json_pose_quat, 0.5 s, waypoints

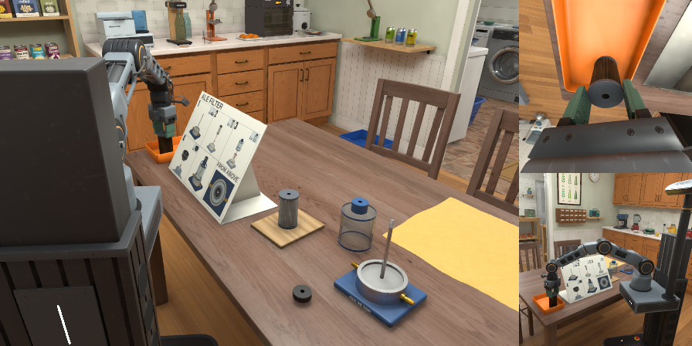R 660 -39 853, 1 0 -100, -66 -75 -1, 52. Base. Camera -720 -301 1358, 89 -6 -45, -7 -100 0
{"arm": {"position": [0.660, -0.039, 0.853], "rotation": [0.003, -0.937, 0.351, -0.003], "gripper": 0.052}, "base": [0.000, 0.000, 0.000]}

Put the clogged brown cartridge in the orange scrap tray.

{"arm": {"position": [0.660, -0.039, 0.851], "gripper": 0.076}}
